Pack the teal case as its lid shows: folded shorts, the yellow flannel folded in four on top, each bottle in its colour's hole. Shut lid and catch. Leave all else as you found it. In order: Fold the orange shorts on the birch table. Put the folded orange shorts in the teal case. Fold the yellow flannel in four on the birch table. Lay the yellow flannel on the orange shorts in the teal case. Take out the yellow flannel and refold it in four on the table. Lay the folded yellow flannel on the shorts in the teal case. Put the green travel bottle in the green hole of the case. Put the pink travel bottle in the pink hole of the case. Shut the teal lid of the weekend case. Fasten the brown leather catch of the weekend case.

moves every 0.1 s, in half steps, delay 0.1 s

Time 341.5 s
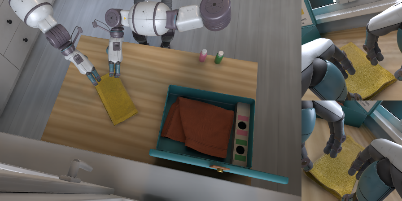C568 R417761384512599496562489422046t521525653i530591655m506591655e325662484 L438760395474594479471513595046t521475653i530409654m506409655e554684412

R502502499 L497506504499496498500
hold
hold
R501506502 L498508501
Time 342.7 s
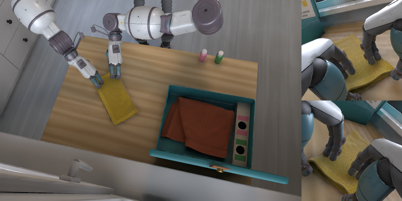C568 R417769384512599497564490424046t521525653i530591655m506591655e327664480 L437768396476594477466514593046t521475653i530409654m506409655e549690413

hold
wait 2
R500502500
R500504500 L500502500
R500504500 L499504498
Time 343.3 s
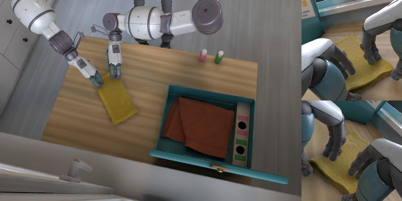C568 R417769385512599497564490424046t521525653i530591655m506591655e326664480 L437769396476594477466514593046t521475653i530409654m506409655e549690413

R500504500 L499506498
R502504499
R502506499 L497504499
hold
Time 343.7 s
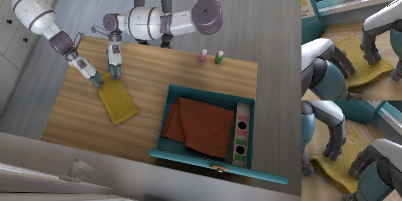C568 R417770385512599497564490424046t521525653i530591655m506591655e327665480 L437769396476594477466514593046t521475653i530409654m506409654e549691413

R500504500
R500504500m500501500 L500504500t501501500
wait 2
Lt501502500
Rt500501500i500498500m500499500 Lt501499500i500501500m500502500
R499504498t500502500 L501504497m500501500
R501504497t501508499i500494499m500498500 L500504496t501492499i500504499m500503499
R503504496t501518497i500489498m500494499 L502504495t501481496i499511498m500506498
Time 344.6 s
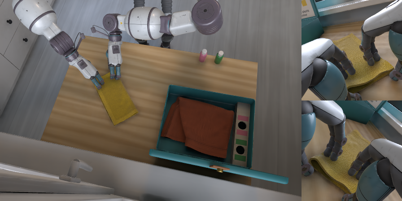C568 R418771385512599497564490424045t521525653i530590655m506591654e327665479 L437769396476594477466514593045t522474653i530409654m506409654e549691413

R502504495t502520496i500487497m500493498 Lt501478495i499513497m500507498
Rt502525493i500483496m501490498 L501502497t502475493i500517496m500510498
R501502497t502524492i500483495m501489498 L501502497t502478492i500516496m500511498
R501502497t501517494i500487496m500491498 L501502497t502483494i500512497m500510498
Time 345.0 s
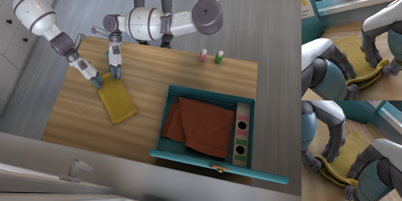C568 R418771384512599497564490424014t523546649i530577652m506584653e327665479 L437770395476594477466514593013t523453648i529423651m506416652e549691413

R501504497t501511496i500489497m500493499 L503502496i500511497m500508499
R500504496t500509497i499490497 L502504495t501488496m500506499
Ri499489497 Li500512497m500506499
R500504496t500509497i499489497m500496499 L501506497t500489497
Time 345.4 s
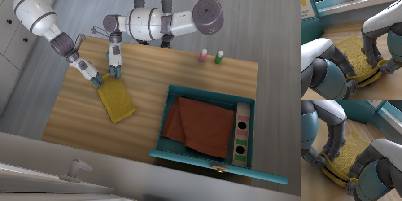C568 R419771383512599497564490424003t524551648i530573652m506576652e327665478 L437770394476594477466514593001t524447647i530426652m506425652e550691413

R500504496t501512496i500487496m500495499 L503506496t500488496i499514496m500505499
R502504495t501514495i500487496m500494499
R502504495t501517494i500484495m500493499 L503506496t500485494i499516495m500506499
Rt501520492i500482494m500492498 L503506496t500483493i499518494m500506499
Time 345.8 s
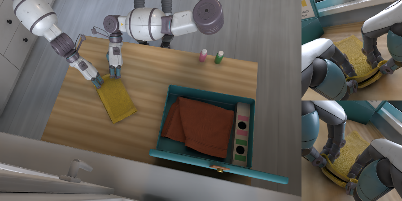C568 R419771383512599497564490424002t524551649i530573653m506574652e328665477 L437769394476594477466514593000t524446648i530426653m506427651e550691413

R500506496t502521491i500481493 L503506496t501482492m500506498
R500506496t502523490i499480492m500492497 L503504496t501480491i499520493m500506498
R502506495m500492497 L503506496t501479491m500506498
R501504493t501524490 L504506495
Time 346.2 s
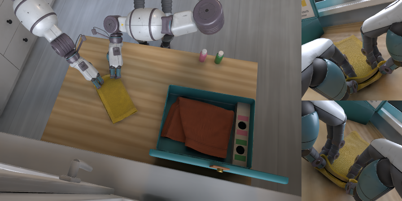C568 R419771382512599496564490424001t524550650i530572654m506572653e328665477 L437770393476594477466514593000t524447649i529426653m506430652e550691413

Ri500479492 L504506495t502477490i500521492m500506498
Rm501492497 Lm500506498
Rt502524490 Lm501507498
Rt502525489i500478491 Lt502476490i501522492
